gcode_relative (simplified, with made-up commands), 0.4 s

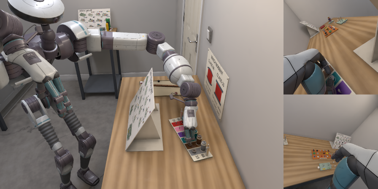R 637 -291 1269, 0 0 -100, 100 0 0, 119, tips 21 -14 152, 30 130 154, 6 130 155. L 835 249 822, 4 -5 -100, -62 78 -6, 7, tips 24 -39 133, 27 -78 135, 8 -54 91. Base. Camera 1231 -547 1643, -56 64 -53, 77 64 -4

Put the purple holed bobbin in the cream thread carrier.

T2 G91 G1 X-9.4 Y28.3 Z59.3
